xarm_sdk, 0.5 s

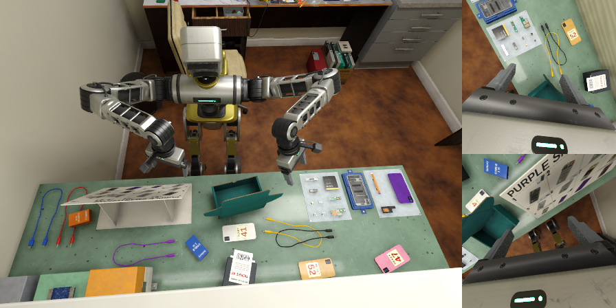R 435 -117 320, 9 -8 -99, -29 -95 5, 110. L 445 336 324, 27 39 -88, 82 -57 0, 89. Base. Camera 759 81 1056, -46 2 -89, 0 100 3
right.set_servo_cartesian([434.5, -117.1, 319.6, 177.2, -6.0, -16.8])
right.set_gripper_position(850)
left.set_servo_cartesian([445.0, 336.2, 323.9, -179.9, -28.3, 54.9])
left.set_gripper_position(691)
base.move(0.0, 0.0, 0.0)

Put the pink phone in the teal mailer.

right.set_servo_cartesian([502.9, -155.0, 332.9, 176.8, -17.8, -44.6])
left.set_servo_cartesian([445.0, 336.2, 324.1, -179.9, -28.3, 54.9])
